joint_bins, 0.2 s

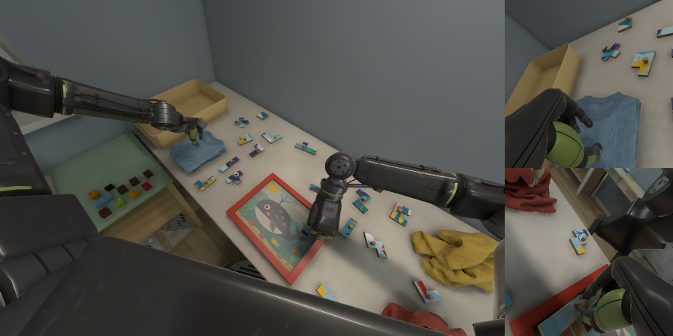R joints 76 39 -100 109 110 -88 -110, 288 -148 70, -2 0 -100, -100 4 2, 1, tips 15 34 125, 16 57 126, 6 44 71, -10 40 63, -22 40 56. L joints -59 126 27 103 52 -31 80, 523 351 112, 0 0 -100, -100 -9 0, 14, tips 15 -26 124, 15 -67 125, 6 -44 74, -10 -40 66, -22 -39 60. Torso joints 406. Base. Camera 94 19 605, 57 14 -81, 24 -97 0

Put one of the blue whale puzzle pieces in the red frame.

128 129 128 129 128 128 128 0 128 128 128 128 128 128 128 128 128 128 128 128 128 128 128 128 128 128 128 128 128 128 37 128 128 128 128 128 128 128 128 128 128 128 128 128 128 128 128 128 128 128
